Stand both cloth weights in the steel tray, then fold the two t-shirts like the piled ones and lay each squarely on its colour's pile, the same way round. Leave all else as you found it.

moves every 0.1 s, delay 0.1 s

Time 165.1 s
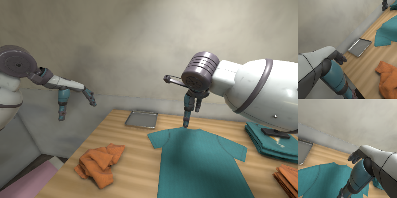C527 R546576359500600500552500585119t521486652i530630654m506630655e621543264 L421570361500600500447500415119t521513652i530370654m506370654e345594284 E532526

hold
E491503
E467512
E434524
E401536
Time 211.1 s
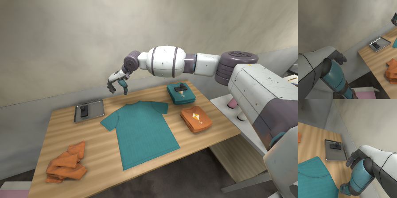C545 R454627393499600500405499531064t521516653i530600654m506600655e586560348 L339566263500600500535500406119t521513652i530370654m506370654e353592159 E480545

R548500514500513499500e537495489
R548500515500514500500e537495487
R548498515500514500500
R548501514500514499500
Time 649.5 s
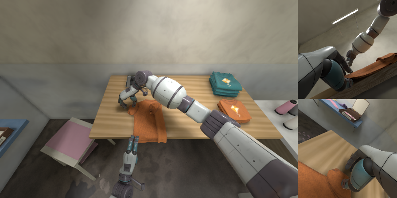C548 R463660376500600500400500491036t521530653i530586654m506586655e574612309 L480668317514517598497599483017t522464653i530425655m506427655e424647164 E500548

L500499500t500495500i500506500m500506500
Lt500494500i500506500m500506500
Lt500494500i500506500m500506500
Lt500494499i500507499m500506499
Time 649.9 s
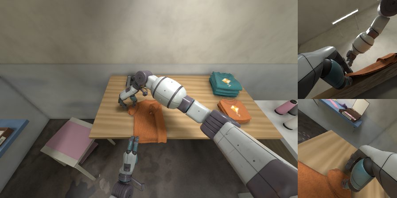C548 R463660376500600500400500491036t521530653i530586654m506586655e574612309 L480667317514517598497599483004t521457654i530433655m506435655e424647164 E500548

Lt500494500i500506499
Lt500493500
Lt500492498i500506498m500503499
Lt502480493i499514495m500507497
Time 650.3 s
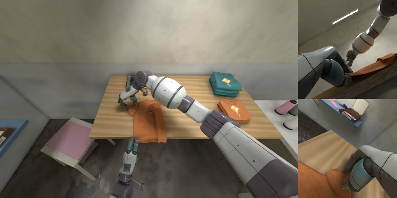C548 R463660376500600500400500491036t521530653i530586654m506586655e574612309 L480667317514517598497599483000t521456655i530435656m506438655e424647164 E500548

Lt503470488i499521491m501510495
Lt503468487i498523490m501510494
hold
Lm500509495
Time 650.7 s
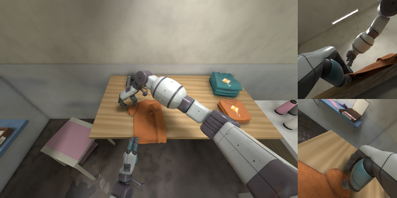C548 R463660376500600500400500491036t521530653i530586654m506586655e574612309 L480668317514517598497599483000t520455654i527436655m507440654e424647164 E500548

hold
Lt503468487
hold
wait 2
R500503500
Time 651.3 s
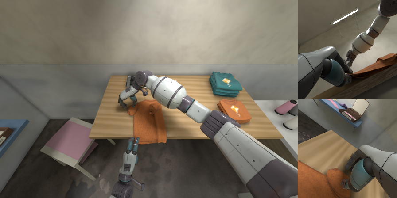C548 R463660376500600500400500491036t521530653i530586654m506586655e574612309 L480668317514517598497599483000t522455654i532437655m506443653e424647164 E500548

R500505500
R500506499
R500505500
R500506500
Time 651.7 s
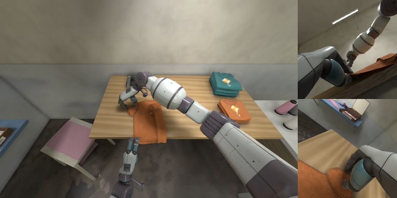C548 R464662375500600500400500491036t521530653i530586654m506586655e574613309 L480668317514517598497598483000t522455654i532437655m506443653e424647164 E500548

R500506500
R500506500
R500506500
R500500500
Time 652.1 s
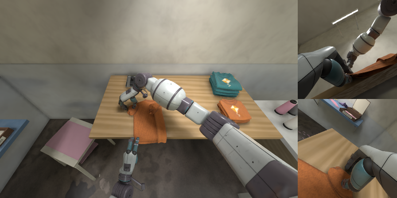C548 R463664376500600500400500491036t522530653i530586654m506586655e573614309 L480668317514517598497599483000t522455654i532437655m506443653e424647164 E500548

hold
hold
hold
hold
hold
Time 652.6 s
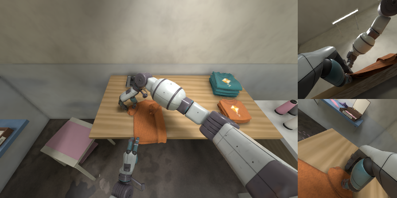C548 R463663375500600500400500491036t522530653i530586654m506586655e573614308 L480668317514517598497599483000t522455654i532437655m506443653e424647164 E500548

Rt500504500i500498500m500497500
R502501501t500506500i500496500m500494500
R503500501i500496500
R503500500t500505500i500496500m500494500
R503501500t500504500i500496500m500494500
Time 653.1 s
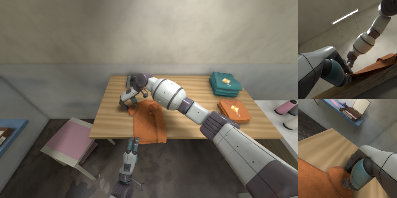C548 R464663376500600500400500491027t522534653i530583654m506581655e574614308 L480668317514517598497599483000t522455654i532437655m506443653e424647164 E500548

R503501500t500504500i500496500m500494500
R502501500t500504500i500496500m500494500
R502501500t500504500i500496500m500494500
R503502501t500505500i500496500m500494500
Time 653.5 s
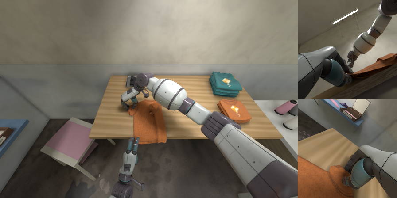C548 R465663376500600500400500491015t522539653i530578654m506573655e575614308 L480668317514517598497599483000t522455654i532437655m506443653e424647164 E500548

R503503501t500505500i500496500m500494500
R503503500t500505500i500495500m500494499
R503503500t499505500i500495500m500494499
R503503501t500505500i500495500m500494500
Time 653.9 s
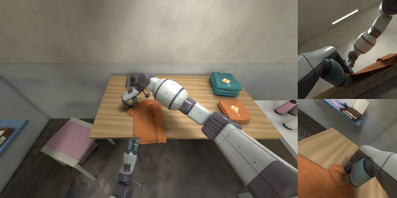C548 R467663376500600500400500491005t522544653i530573655m506567655e575614308 L480668317514517598497599483000t522455654i532437655m506443653e424647164 E500548

R503503501t500505500i500495500m500495500
R503504500t500506500i500494500
R502504500t499506500i500493500
Rt500501499i500492499
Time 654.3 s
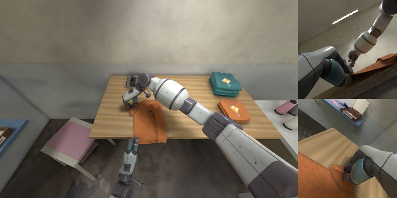C548 R468663376500600500400500491000t522548654i530569656m505563656e576614308 L480668317514517598497599483000t522455654i532437655m506443653e424647164 E500548

Rt501512496i500490496m501494497
R502504501t502524491i499484493m501491495
Rt503534487i499479490m502488494
hold
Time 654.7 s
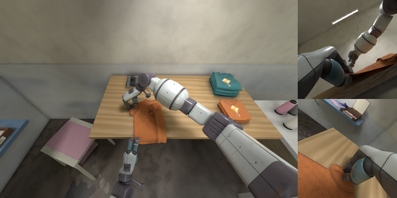C548 R468663376500600500400500491000t522549654i530567656m505563656e576614308 L480668317514517598497599483000t522455654i532437655m506443653e424647164 E500548

R500503500t503532487
R500503500i493482492
Rm499487493
hold
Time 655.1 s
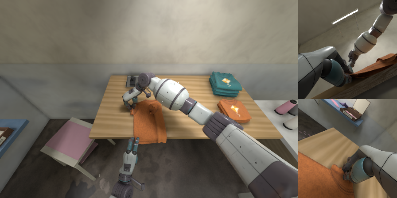C548 R468663376500600500400500491000t522550654i536564655m508564656e576614308 L480668317514517598497599483000t522455654i532437655m506443653e424647164 E500548

Ri495481491
hold
Ri499480491
hold
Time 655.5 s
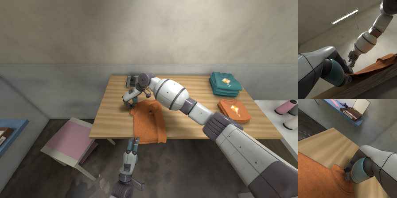C548 R468663376500600500400500491000t519550654i525567655m504563656e576614308 L480667317514517598497599483000t522455654i532437655m506443653e424647164 E500548

Ri502478491
Rm503489494
Ri492483493
Ri490486494
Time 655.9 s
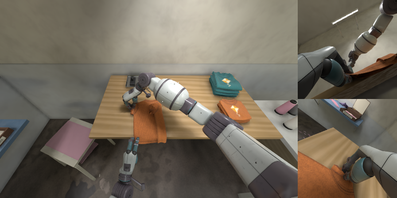C548 R468663376500600500400500491000t521551654i539562654m505563656e576614308 L480667317514517598497599483000t522455654i532437655m506443653e424647164 E500548

Ri491485493
Ri495481491
Ri498478490
hold
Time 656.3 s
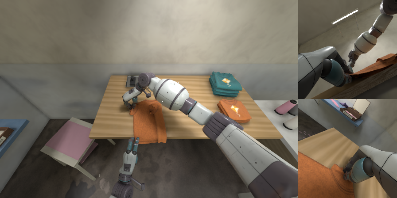C548 R468663376500600500400500491000t521551654i532567656m505563656e576614308 L480667317514517598497599483000t522455654i532437655m506443653e424647164 E500548

Ri494480491
hold
Ri493482492
R500501500500500501500 L500499500500500503500
R501498500 L500497500500500507500
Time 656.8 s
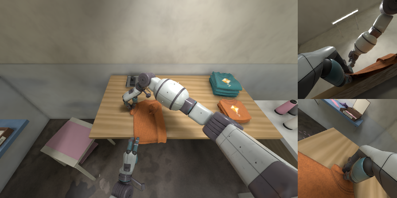C548 R468663376500600500400500491000t521551654i534566655m506563656e577614307 L480667317513517598496598483000t522455654i532437655m506443653e424647164 E500548

R502494501500500503500i495480491 L501495500500500511500
R502490501500500504500 L501493500500500514500
R503489500499500504500i494481491 L501494500500500516500
R503489500499500504500i491484493 L502494500500500517500
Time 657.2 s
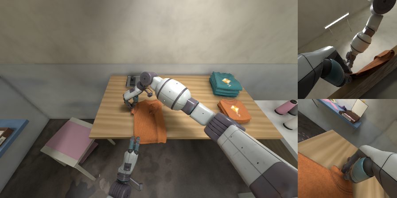C548 R468660376496600500401496491000t522551654i538562654m506563656e578614307 L481665317510519598479596483000t522454654i532437655m506443653e422646162 E500548

R503490500500500504500 L502494500500500517500
R503491500500500503500t504530487i495481492 L503493500500501516500
R504491500500500503500i499478491 L503493499500501516500
R505491500500500504500i501477490 L503494500500500517500
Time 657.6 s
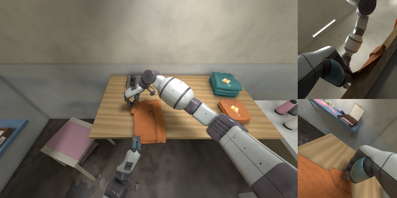C548 R470655376490599500401490491000t521551654i526568656m505563656e581615306 L482662317504521598453587483000t522454654i532437655m506443653e418644160 E500548

R506492500500500504500i503477490 L504494500500500517500
R507492500500500503500 L505494500500500517500
R507493500500500503500 L505495499500500516500
R507493501500500504500 L505495500499500516500
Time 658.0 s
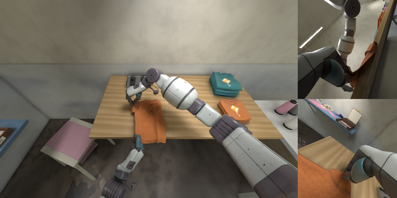C548 R472651376485599500402485491000t521551654i526568656m505563656e585615304 L483660317498521598433572483000t522454654i532437655m506443653e417643159 E500548

R508494501499500504500 L506496500499501517500
R508494500499500503500 L506495500500501517500
R508495500500500503500 L506496500500500516500
R509495500500500504500 L506497500500500516500
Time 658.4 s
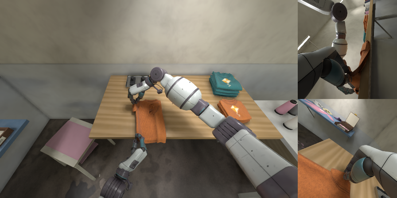C548 R476649376479598500403480491000t521551654i526568656m506563656e588616302 L486658317493521598417553483000t522454654i532437655m506443653e416642158 E500548

R510496500500500504500 L507497499500500517500
R510496500500500503500 L507497500500500517500
R509496500500500503500 L507497500500500516500
R509497500500500504500 L507499500499500516500
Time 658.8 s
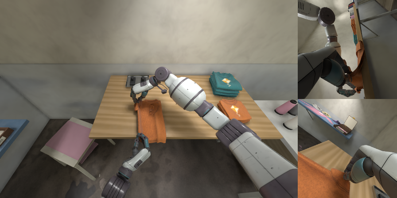C548 R479647376475597500404475491000t521551654i526568656m506563656e590617300 L488657317488518598407533482000t522454654i532437655m506443653e416643159 E500548

R509499500500500504500 L507499500499501517500
R510499501500500504500 L507499500500501517500
R510500501500500504500 L507500499500500516500
R510501500500500503500 L507501500499500516500
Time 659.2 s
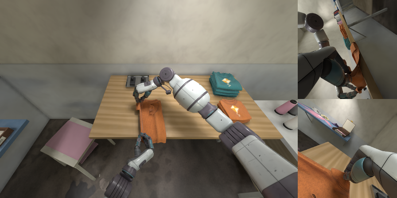C548 R484646377468595500405469491000t521551654i526568656m506563656e594619297 L491656316484514598402506483000t522454654i532437655m506443653e416644162 E500548

R509501500500500503500 L507501500499500517500
R509501500500500504500 L506501500500500517500e506505506
R509502500500500504500 L507501500500500516500
R510502500500500503500 L507501500500500516500
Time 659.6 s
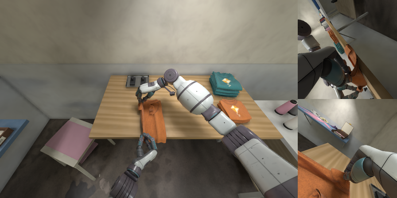C548 R487646376464593500407464491000t521551654i526568656m506563656e596620294 L494656316480510598403481483000t522454654i532437655m506443653e418646165 E500548

R510502501500500503500e506500496 L507501500500500517500
R509504500499500504500 L506503500499500517500
R508504500500499504500 L506503500499500516500
R508505500500500503500 L506504499499500516500
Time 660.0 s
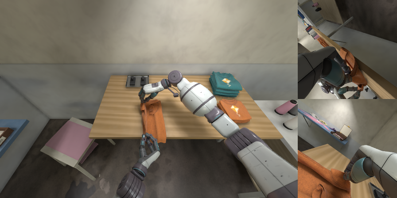C548 R491648377459591500409459491000t521551654i526568656m506563656e598622291 L497657316479505598411457483000t522454654i532437655m506443653e420648169 E500548

R507505500500500503500 L505504499500500517500
R507506500500500504500 L505504500500500517500
R507506500500500504500 L505504501500499516500
R507506500500500504500 L505505500499499516500
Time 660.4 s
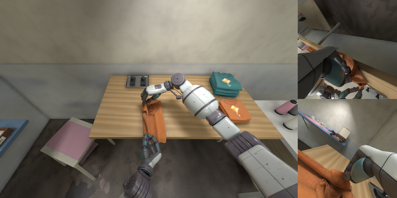C548 R494650377454589500412454491000t521551654i526568656m506563656e599624289 L499659316478499598425436482000t522454654i532437655m506443653e425650172 E500548

R506507500500500503500 L504506499499500517500
R505508500500500503500 L504505500500500517500e505505510
R504507501500500504500 L503505500500500516500e498505517
R503508501500500504500 L502506500500500516500e498505517
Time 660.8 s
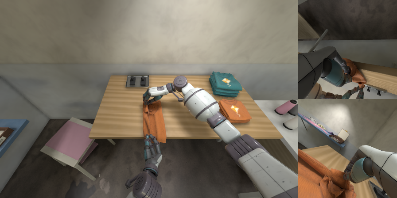C548 R496652377450587500414450491000t521551654i526568656m506563656e599625287 L500660316479494598441421482000t522454654i532437655m506443653e427652175 E500548

R503508500500500503500 L502506500500500516500e504505512
R503509499500500503500 L502506500499500516500e509504507
R502507500500500503500 L502505500500499515500e509503506
R501506500500500503500 L501505500500499514500e502503511
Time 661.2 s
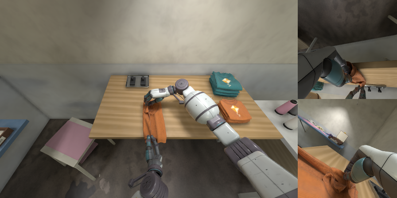C548 R497656377445583500417445491000t521551654i525568656m506563656e598628284 L501663317481489597464408482000t522454654i532437655m506443653e428654181 E500548

R501506500500500503500 L500504500500500511500e495503515
R501505500 L500503500500500508500e493503515
R500503500 L500502500500500505500
hold
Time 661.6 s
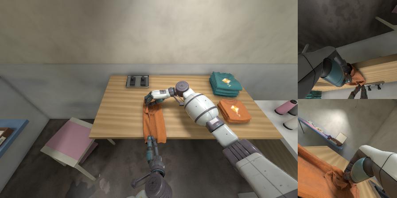C548 R498658377443582500418443491000t521551654i525568656m506563656e597629283 L501664316482486597477404482000t522454654i532437655m506443653e426655186 E500548

hold
R500499500500500497500 L500499499i496521491
R499499501500500494500t503524490i503482493m501492495 L499498499t502475490i497515493m501501498
R499498501500500491500t501505496i503498498m500506498 L499498499t501494496i498497499m500487501
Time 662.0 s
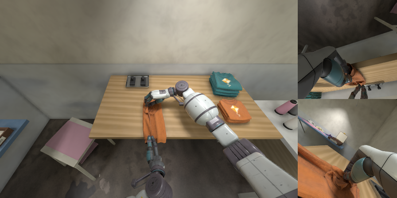C548 R497658377446584500416447491000t522551654i526568656m506563656e598628284 L501664316482486597477404482000t522454654i532437655m506443653e426655186 E500548

R499499500500500488500t500486499i503510499m500520501 L499498498t500512499i498483501m500477502
R500498500500500485500t499481500i502516501m500516500 L499497495t501518500i499480500
R501499500500500484500t499479500i502516499m500515499 L499497493t501520501i499480499m500485500
R504500500500500484500t500490500i501508499m500505498 L499498491t500509501i499489499m500490500
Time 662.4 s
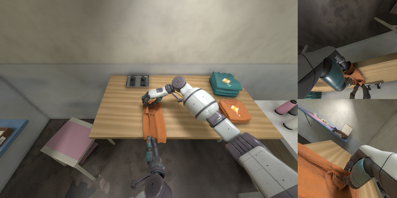C548 R498658377465594500407465491026t521534653i530582656m506581655e600622290 L500663314482486597477404482029t522468653i530417655m506420654e425655185 E500548

R506501500500500484500t500498500i500501499m500503500e507481515 L499498489i500496499m500494500
R508500500500500486500 L500498487
R510498500500500488500 L500498485i500501500
R513498500499500490500t500501500 L499499484
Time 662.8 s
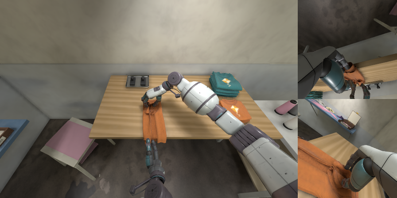C548 R502659377484599500402484491031t521532653i530584655m506584655e602617294 L500662310482486598477404483037t522471654i530413654m506414654e424654182 E500548

R515497500500500492500 L499498483
R515494500500499494500 L499497485
R515492498500499495500 L498497488
R515487498500500496500 L497497491
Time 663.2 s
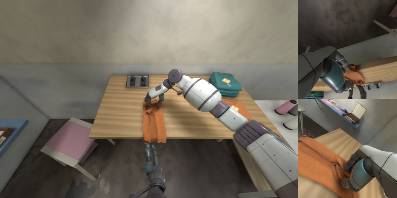C548 R509656377496600500401496490030t521533653i530583655m506584655e606611296 L500661302482487598477404483037t522471654i530414654m506414654e422651175 E500548

R514485497500500496500 L497498493
R508489498500500497500 L498499496
hold
hold
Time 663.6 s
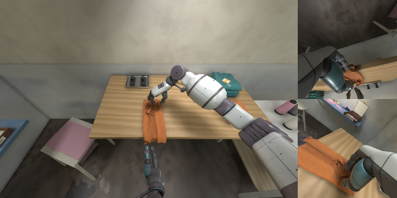C548 R513652376500600500400500491030t521533653i530583655m506584655e609609297 L499661300482486597477404482037t522471654i530414654m506414654e421650174 E500548

hold
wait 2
Rt500501500i500499500m500498500
R498499499t500505500i500495500m500495500
R496499499m500494500
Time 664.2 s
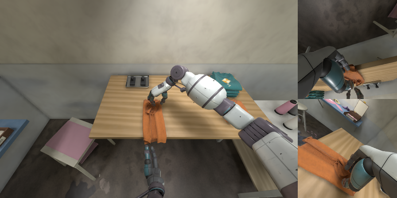C548 R513652376500600500400500491029t521533653i530583655m506583655e609609297 L499661300482486597477404482037t522471654i530414654m506414654e421650174 E500548

R495499499t500504500i500495500
R495499499i500498499m500499499
R494499498t501508498i500495499m500497499
R494499498t500500499i501500500m500499500
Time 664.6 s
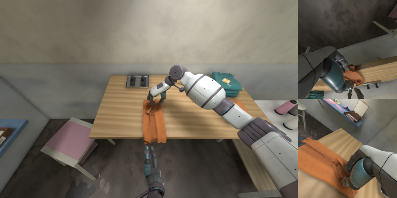C548 R511652376500600500400500491019t522538653i530577654m506578654e608609297 L499661300482486597477404482037t522471654i530414654m506414654e421650174 E500548

R494499498t500504499i500498500m500498500
R495499498t499497501i500502500m500501500
R494499498t500501500i500499500m500499500
R494500498t500498501i500502501m500501500
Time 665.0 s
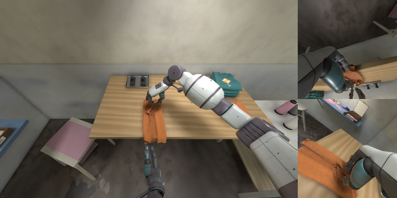C548 R509651375500600500400500491014t522541652i530576654m506576654e607609297 L499661300482486597477404482037t522471654i530414654m506414654e421650174 E500548

R494500499i500501501
R495500499
R495500498
R495500498
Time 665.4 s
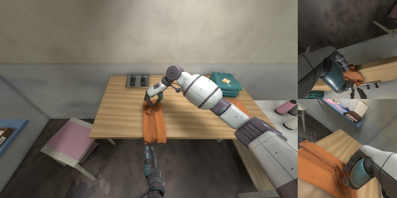C548 R507651374500600500400500491017t522539653i530577655m506577654e606610298 L499661300482486597477404482037t522471654i530414654m506414654e421650174 E500548

R495501498
R495501498
R495502498
R495502498
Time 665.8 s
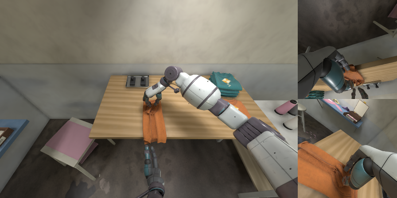C548 R504651373500600500400500491018t522539653i530577655m506577654e605610298 L499661300482486597477404482037t522471654i530414654m506414654e421650174 E500548

R495503498
R495503498
R496503498
R497503498
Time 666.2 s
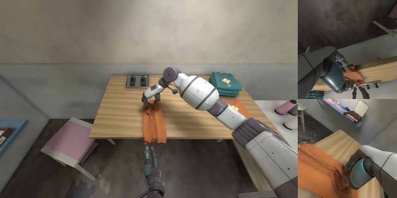C548 R502652372500600500400500491018t522539653i530577655m506577654e604611298 L499661300482486597477404482037t522471654i530414654m506414654e421650174 E500548

R498505499
R499506499
R499506499
R500505500
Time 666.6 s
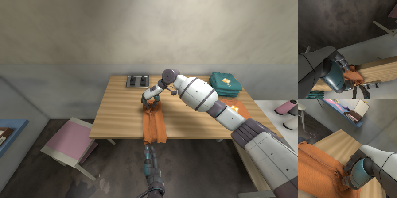C548 R501655372500600500400500491018t522539653i530577655m506577654e603612297 L499661300482486597477404482037t522471654i530414654m506414654e421650174 E500548

R500505500
R500505500
R500506500
R500506500
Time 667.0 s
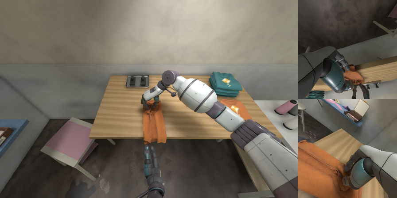C548 R501657372500600500400500491018t522539653i530577655m506577654e603613297 L499661300482486597477404482037t522471654i530414654m506414654e421650174 E500548

R500506499
R500505499
R501506500
R500506500
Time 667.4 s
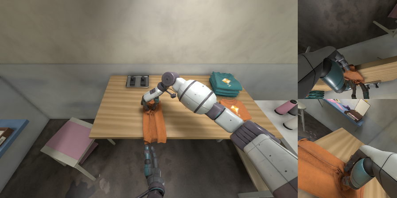C548 R501659371500600500400500491018t522539653i530577655m506577654e603614296 L499661300482486597477404482037t522471654i530414654m506414654e421650174 E500548

R500506500
R500506500
R501506500
R501506500
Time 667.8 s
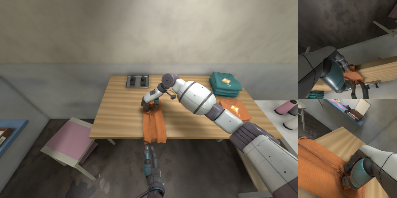C548 R501662371500600500400500491017t522539653i530577655m506577654e602615296 L499661300482486597477404482037t522471654i530414654m506414654e421650174 E500548

R501505500
R500500500m500501501
Ri500501500
Rt500499500
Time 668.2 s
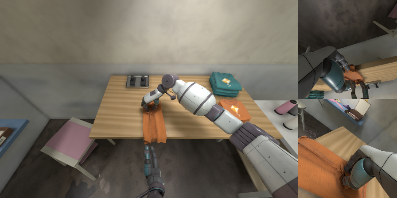C548 R501662372500600500400500491017t522539653i530577655m506577654e602615296 L499661300482486597477404482037t522471654i530414654m506414654e421650174 E500548

hold
Rt499499500
hold
R500499501m501501501
R501494500
R502487500499501500500i500501500
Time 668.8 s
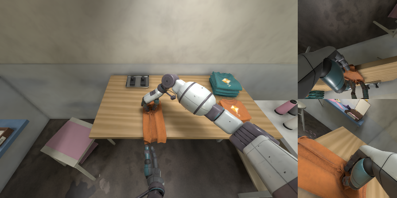C548 R501662372500600500400500491018t521539653i530577655m506577655e603615296 L499661300482486597477404482037t522471654i530414654m506414654e421650174 E500548

R505481499499502501500
R509478498500504501500i500499500m499500499
R515480495500505501500i500499500
R518484494500505502500
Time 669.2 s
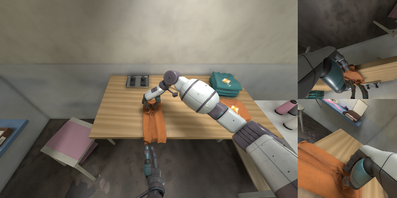C548 R504655371499600500400499494019t521538653i530578655m506578655e606613295 L499661300482486597477404482037t522471654i530414654m506414654e421650173 E500548

R516490495
R511495497500502501500
R504498499
hold
